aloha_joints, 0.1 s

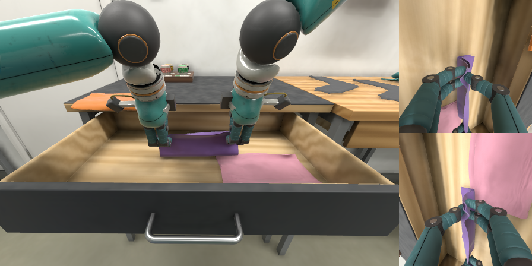R joints 127 43 -124 111 -125 48 112, 536 -85 750, 45 2 -89, -89 -2 -45, 0, tips 0 -6 146, 12 7 146, -12 6 147. L joints 71 41 -53 111 34 -93 -108, 531 88 747, 45 0 -89, 89 0 45, 0, tips 0 5 142, 12 -6 144, -12 -7 144. Torso joints 393. Base. Head 0 29. Camera 188 0 945, 88 0 -48, 0 -100 0
[1.239, 0.712, -0.918, 1.944, 0.600, -1.628, -1.888, 0.00, 0.000, 0.005, 0.142, 0.012, -0.006, 0.144, -0.012, -0.007, 0.144, 2.225, 0.749, -2.166, 1.932, -2.173, 0.839, 1.962, 0.00, 0.000, -0.006, 0.146, 0.012, 0.007, 0.146, -0.012, 0.006, 0.147, 0.393, 0.000, 0.000, 0.000, 0.000, 0.498]

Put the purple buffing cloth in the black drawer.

[1.219, 0.710, -0.927, 1.953, 0.604, -1.630, -1.878, 0.00, 0.000, -0.014, 0.130, 0.012, 0.009, 0.136, -0.012, 0.010, 0.136, 2.204, 0.744, -2.163, 1.942, -2.174, 0.842, 1.969, 0.00, 0.000, 0.022, 0.127, 0.012, -0.014, 0.135, -0.012, -0.016, 0.135, 0.393, 0.000, 0.000, 0.000, -0.002, 0.498]
